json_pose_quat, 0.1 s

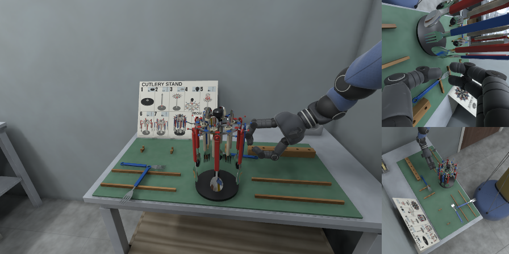R 680 -421 131, 3 82 -58, 25 55 79, 13, tips 0 -19 159, 15 17 160, -15 17 160. Base. Camera 76 -320 504, 88 16 -44, 15 -99 -5
{"arm": {"position": [0.680, -0.421, 0.131], "rotation": [0.044, -0.120, -0.880, -0.458], "gripper": 0.013, "thumb": [0.000, -0.019, 0.159], "index": [0.015, 0.017, 0.160], "middle": [-0.015, 0.017, 0.160]}, "base": [0.000, 0.000, 0.000]}

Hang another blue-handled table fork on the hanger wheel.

{"arm": {"position": [0.697, -0.417, 0.121], "rotation": [-0.020, 0.017, -0.919, -0.394], "gripper": 0.014}, "base": [0.000, 0.000, 0.001]}
